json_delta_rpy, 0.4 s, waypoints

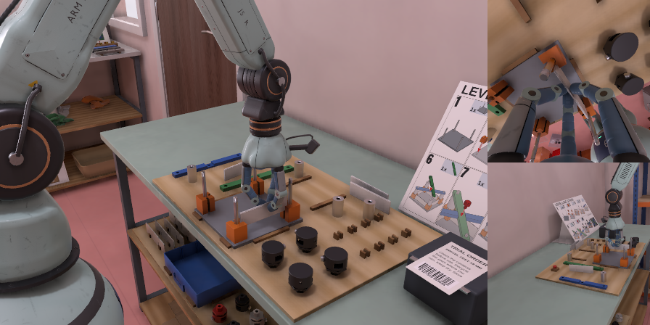R 377 -106 68, -3 -5 -100, -97 -24 4, 4, tips 0 -10 145, 10 5 145, -8 3 144. Base. Camera -223 -582 517, 67 60 -42, 66 -75 -3

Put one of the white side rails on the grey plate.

{"arm": {"position": {"x": -0.2, "y": 0.0, "z": -22.8}, "rotation": {"roll": 0.1, "pitch": 0.5, "yaw": 0.0}, "grip": 0.00, "thumb": {"thumb_x": 0.0, "thumb_y": 2.4, "thumb_z": -1.0}, "index": {"index_x": -5.6, "index_y": -3.3, "index_z": -3.3}, "middle": {"middle_x": 4.6, "middle_y": 0.1, "middle_z": -1.9}}, "base": {"forward": 0.4, "left": 0.5, "turn_left": 0.0}}
